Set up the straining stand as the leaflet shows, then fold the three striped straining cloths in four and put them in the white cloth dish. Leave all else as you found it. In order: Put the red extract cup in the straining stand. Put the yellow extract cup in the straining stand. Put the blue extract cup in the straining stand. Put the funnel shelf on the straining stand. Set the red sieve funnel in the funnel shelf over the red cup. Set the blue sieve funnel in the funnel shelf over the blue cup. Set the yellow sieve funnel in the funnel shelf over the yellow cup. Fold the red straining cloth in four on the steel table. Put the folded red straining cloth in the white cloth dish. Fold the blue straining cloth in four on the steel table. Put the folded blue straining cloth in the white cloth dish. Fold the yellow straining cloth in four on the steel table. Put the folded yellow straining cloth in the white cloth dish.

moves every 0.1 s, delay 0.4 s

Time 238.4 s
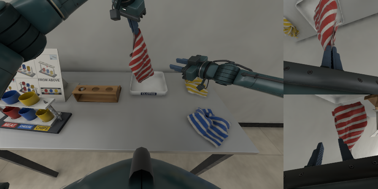C543 R541561371440520577429532437041e626544276 L495532385516586549417485554002e439515308 E500543

R498494486497495506500 L498496486491486494500
R497494486497495506500 L499495485491486494500e499494497
R497493486497495506500 L499495485491485493500
R497494486497495506500 L498495486492485494500
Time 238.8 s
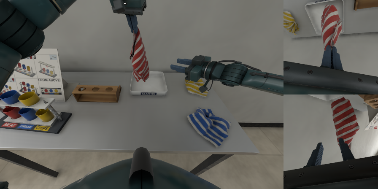C543 R540558365433518572432522431041e628540272 L494530379515590541406499535002e439513308 E500543

R497494486497495506500 L498495486492486494500
R498494486497495505500 L499495485491486493500
R498494486497495505500 L499495485491485493500
R497494487497495506500 L499495486491485494500
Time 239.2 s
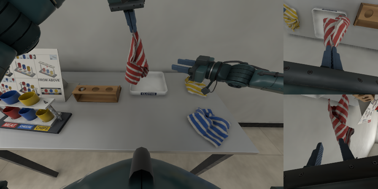C543 R539556359426514566436513425041e630536268 L494528372515593532401512512002e439511307 E500543

R497494487497495505500 L499496487492486494500
R496495488499496504500 L499498488492485495500
R495497490500496502500 L498501489492484496500
R495499491500495501500 L498502490492484496500
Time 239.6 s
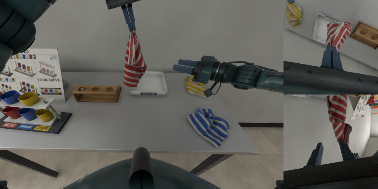C543 R538553352420511559441504420041e631532265 L493526366519595524403522488002e438511306 E500543

R495498490501495501503 L498502490492484496500e493500499
R495498490501496501500 L498501490492485496500e493499498
R495498490501496501500 L499501489492485496500
R495498491501496502500 L499501489492484496500
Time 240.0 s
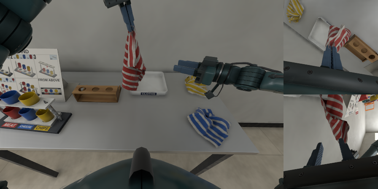C543 R536551347416508554446500416041e631531263 L493525360521596517411526463002e436511306 E500543

R495498491500495502503 L499501490492484496500
R495498490500495501500 L498501490492484496500
R495498490501496501500 L498501490492484496500e488497496
R495499490501496501500 L499502490492485496500e488495495
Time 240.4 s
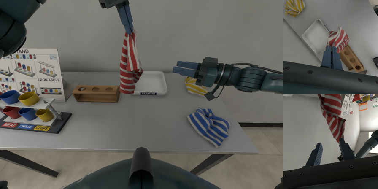C543 R534550343412505548452500412044e631530263 L492526356524597510424525440002e433511306 E500543

R496498491501496501500 L499501490492485497500
R496498492501496501500e501504499 L499501491493486497500
R496499492500496501503e502506498 L499501493494487497500
R497499493500497501500e501503499 L499501494495489497500
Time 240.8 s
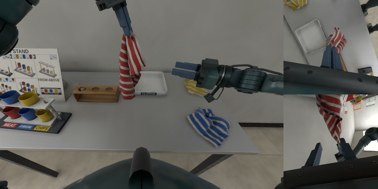C543 R531549339409503542458500409047e632530262 L491526351528596505443521420002e429512305 E500543

R497499495501498501500 L499500495496491497500
R498499496500498501500 L499500495496493498500
R498500497500498501500 L500501497497495499500
R499500498
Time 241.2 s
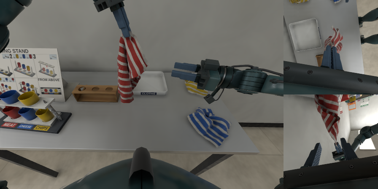C543 R530548335407501537463500407050e632531262 L491527347532595502462514409002e425512304 E500543

L500500499
hold
hold
hold
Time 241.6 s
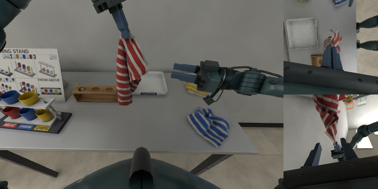C543 R529549333406500534466500406050e632532262 L491527346534594500471511405002e422513304 E500543

hold
hold
hold
hold
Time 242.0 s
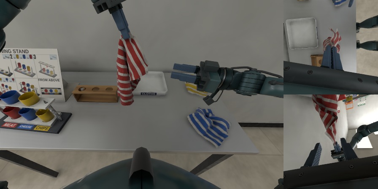C543 R529549333406500534466500406050e632532262 L491527346534594500471511405002e422513304 E500543

hold
hold
hold
hold
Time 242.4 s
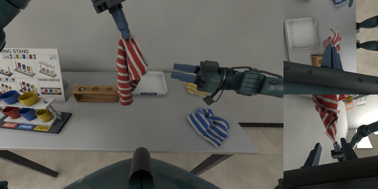C543 R529549333406500534466500406050e632532262 L491527346534594500471511405002e422513304 E500543

hold
hold
hold
hold
hold
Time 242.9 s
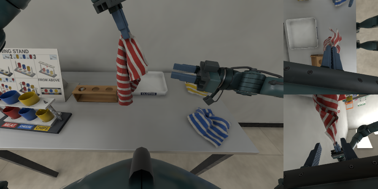C543 R529549333406500534466500406050e632532262 L491527346534594500471511405002e422513304 E500543

hold
hold
hold
hold
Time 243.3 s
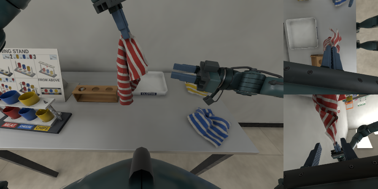C543 R529549333406500534466500406050e632532262 L491527346534594500471511405002e422513304 E500543

hold
hold
hold
hold
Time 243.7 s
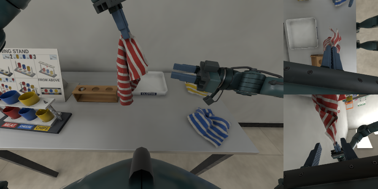C543 R529549333406500534466500406050e632532262 L491527346534594500471511405002e422513304 E500543

hold
hold
hold
hold
hold
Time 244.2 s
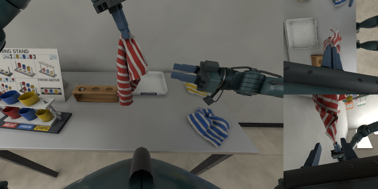C543 R529549333406500534466500406050e632532262 L491527346534594500471511405002e422513304 E500543

R498499501499498497500
R495498503499497494504
R492497506499495491500e493484511
R491496507498494489503e490480514
R490495508497493487500e486473516
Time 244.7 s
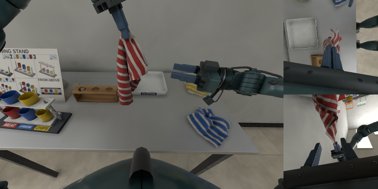C543 R529549333406500534466500406050e632532262 L491527346534594500471511405002e422513304 E500543

R489495508497493486500e482469517
R489496508496493485500e480470517
R490495508496492485506e479473517
R490495508497492486500e477476517
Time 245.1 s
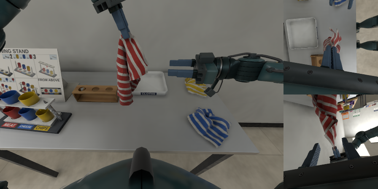C543 R525547336405515526474502403057e629525267 L491527346534594500471511405002e422513304 E500543

R489496508498493487500e476479517
R485500507498495490500e480489517
R480506505498497493500e483497518
R477512503
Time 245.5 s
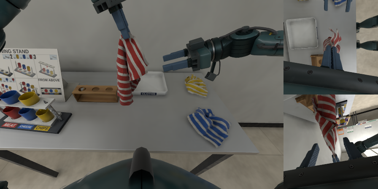C543 R521545339408537513486501401063e620512275 L491527346534594500471511405002e422513304 E500543

R475514502
R477513501
R481511501
R486508501
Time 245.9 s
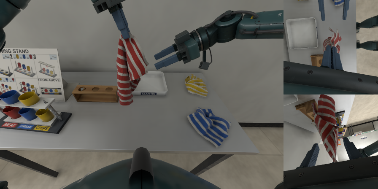C543 R513546342414550506493499400063e611506282 L491527346534594500471511405002e422513304 E500543

R490506501500500500492
R495503501
R498501501500500500486
R500500501
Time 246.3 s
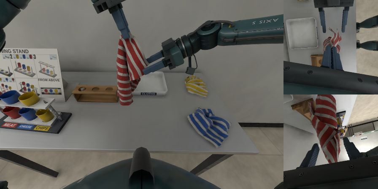C543 R503551342414550506493499400063e605507289 L491527346534594500471511405002e422513304 E500543

R500500501500500500489
R500500502
R500500502500500500489
hold
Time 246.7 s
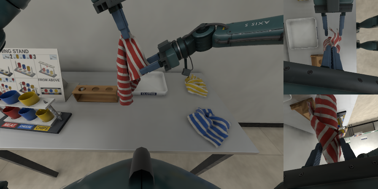C543 R501552343414550506493500400046e603507290 L491527346534594500471511405002e422513304 E500543

R500500501500500500490
hold
R500500501500500500491
R501500502
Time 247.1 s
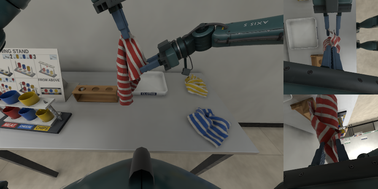C543 R501552344414550506493500400026e603507291 L491527346534594500471511405002e422513304 E500543

hold
R500500501500500500503
hold
hold
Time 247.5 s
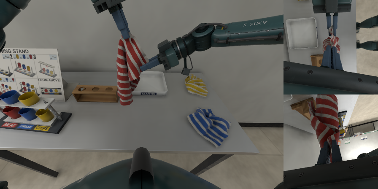C543 R501552344414550506493500400007e602508291 L491527346534594500471511405002e422513304 E500543

R500500500500500500497
hold
hold
R500500500500500500506
hold
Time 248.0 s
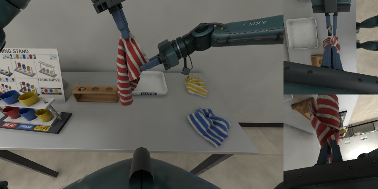C543 R502552345414550506493500400009e602508291 L491527346534594500471511405002e422513304 E500543

hold
hold
hold
hold
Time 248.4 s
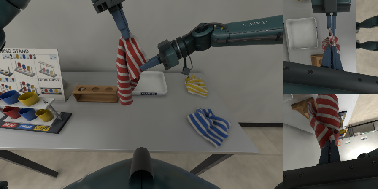C543 R502552345414550506493499400006e602508291 L491527346534594500471511405002e422513304 E500543

hold
hold
hold
hold
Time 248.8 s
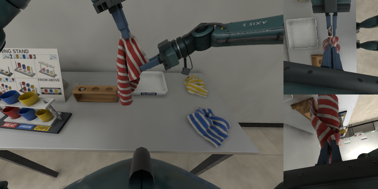C543 R502552345414550506493500400007e602508291 L491527346534594500471511405002e422513304 E500543

hold
hold
hold
hold
hold
